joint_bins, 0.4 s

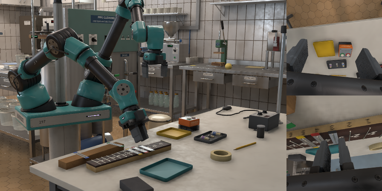R joints -17 66 73 -58 23 52, 858 7 58, 52 10 -85, -19 98 0, 18. L joints -9 19 113 -25 54 24, 535 277 247, 0 0 -100, 0 100 0, 94. Camera 1940 -651 438, -84 52 -17, 52 85 1

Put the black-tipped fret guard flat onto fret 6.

130 131 130 117 124 138 50 128 128 128 128 128 128 255
